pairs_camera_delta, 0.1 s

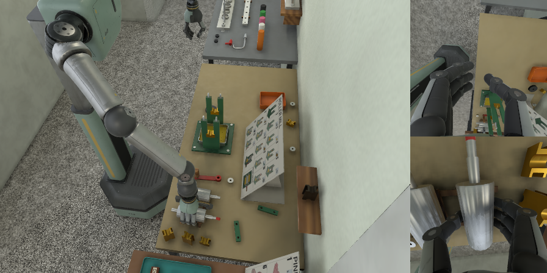R -57 331 1328, 4 62 78, -22 77 -60, 50, tips 0 -35 145, 23 32 147, 0 32 147, -23 32 147. L -54 -542 1649, 4 63 78, 99 9 -13, 20, tips 0 20 145, 23 -18 147, 0 -18 147, -23 -18 147. Base. Camera 1277, -5 -62 -78

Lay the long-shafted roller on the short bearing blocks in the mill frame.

R: position x=+0 y=+0 z=+0 grip=-16 thumb thumb_x=+0 thumb_y=+22 thumb_z=-7 index index_x=+0 index_y=-10 index_z=-2 middle middle_x=+0 middle_y=-10 middle_z=-2 ring ring_x=+0 ring_y=-10 ring_z=-2 | L: position x=+0 y=+0 z=+0 grip=+1 thumb thumb_x=+0 thumb_y=+0 thumb_z=+0 index index_x=+0 index_y=+0 index_z=+0 middle middle_x=+0 middle_y=+0 middle_z=+0 ring ring_x=+0 ring_y=+1 ring_z=+0 | base forward=+0 left=+0 turn_left=+0.0
